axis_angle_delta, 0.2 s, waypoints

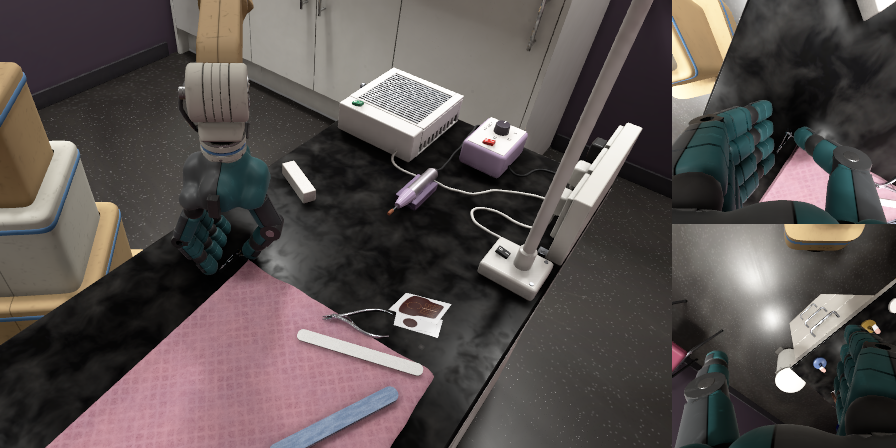R 661 -241 967, 0 0 -100, 0 100 0, 156, tips 0 -96 181, 43 93 184, 14 93 184, -14 93 184, -43 93 184. L 306 474 779, 0 -1 -100, 22 98 -1, 29, tips 0 28 180, 43 -26 183, 14 -26 183, -14 -26 183, -43 -26 183. Camera 896 525 1389, -71 13 -69, 13 99 6

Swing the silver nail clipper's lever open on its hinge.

right position: 0.0 0.0 0.0; rotation: 0.72 -0.69 -0.08 0.1
left position: -0.1 0.1 0.4; rotation: -0.98 0.22 -0.01 0.3; gripper: 3.0; thumb: 0.0 0.1 0.0; index: 0.0 0.0 0.0; middle: 0.0 0.0 0.0; ring: 0.0 0.0 0.0; little: 0.0 0.0 0.0
